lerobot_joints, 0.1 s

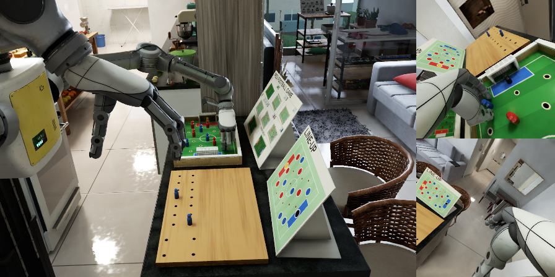R joints 11 117 16 112 106 -70 32, 519 -473 483, 0 0 -100, 100 0 0, 104, tips 9 -10 133, 25 112 135, 7 113 135, -11 113 131. L joints 68 62 -80 72 131 -58 -77, 675 349 41, 0 0 -100, -10 99 0, 22, tips 15 -31 135, 25 -70 135, 7 -70 135, -10 -44 71. Torso joints 919. Base. Camera 642 -943 730, -2 89 -45, 100 0 -5
{"right_j1.pos": 10.8, "right_j2.pos": 116.8, "right_j3.pos": 15.6, "right_j4.pos": 112.4, "right_j5.pos": 106.5, "right_j6.pos": -70.0, "right_j7.pos": 32.3, "right_grip.pos": 100, "right_thumb_x.pos": 8.8, "right_thumb_y.pos": -10.0, "right_thumb_z.pos": 133.1, "right_index_x.pos": 24.9, "right_index_y.pos": 112.2, "right_index_z.pos": 134.9, "right_middle_x.pos": 6.5, "right_middle_y.pos": 112.7, "right_middle_z.pos": 135.3, "right_ring_x.pos": -11.4, "right_ring_y.pos": 113.1, "right_ring_z.pos": 131.3, "left_j1.pos": 68.2, "left_j2.pos": 62.1, "left_j3.pos": -80.4, "left_j4.pos": 72.3, "left_j5.pos": 131.3, "left_j6.pos": -58.3, "left_j7.pos": -77.3, "left_grip.pos": 21, "left_thumb_x.pos": 15.4, "left_thumb_y.pos": -31.4, "left_thumb_z.pos": 134.6, "left_index_x.pos": 25.5, "left_index_y.pos": -69.9, "left_index_z.pos": 135.3, "left_middle_x.pos": 6.6, "left_middle_y.pos": -69.6, "left_middle_z.pos": 135.0, "left_ring_x.pos": -10.4, "left_ring_y.pos": -43.6, "left_ring_z.pos": 70.5, "t1.pos": 919.5, "forward.pos": 0.0, "left.pos": 0.0, "turn_left.pos": 0.0}

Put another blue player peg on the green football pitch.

{"right_j1.pos": 11.3, "right_j2.pos": 116.2, "right_j3.pos": 15.4, "right_j4.pos": 112.8, "right_j5.pos": 105.9, "right_j6.pos": -70.4, "right_j7.pos": 32.6, "right_grip.pos": 100, "right_thumb_x.pos": 8.8, "right_thumb_y.pos": -9.9, "right_thumb_z.pos": 133.1, "right_index_x.pos": 24.9, "right_index_y.pos": 112.2, "right_index_z.pos": 134.9, "right_middle_x.pos": 6.5, "right_middle_y.pos": 112.7, "right_middle_z.pos": 135.4, "right_ring_x.pos": -11.4, "right_ring_y.pos": 113.0, "right_ring_z.pos": 131.4, "left_j1.pos": 70.8, "left_j2.pos": 64.3, "left_j3.pos": -81.3, "left_j4.pos": 75.9, "left_j5.pos": 131.8, "left_j6.pos": -58.4, "left_j7.pos": -75.0, "left_grip.pos": 21, "left_thumb_x.pos": 15.2, "left_thumb_y.pos": -31.6, "left_thumb_z.pos": 134.6, "left_index_x.pos": 25.5, "left_index_y.pos": -69.3, "left_index_z.pos": 135.3, "left_middle_x.pos": 6.6, "left_middle_y.pos": -69.4, "left_middle_z.pos": 134.9, "left_ring_x.pos": -10.4, "left_ring_y.pos": -43.6, "left_ring_z.pos": 70.8, "t1.pos": 921.6, "forward.pos": 0.0, "left.pos": -0.1, "turn_left.pos": 0.0}
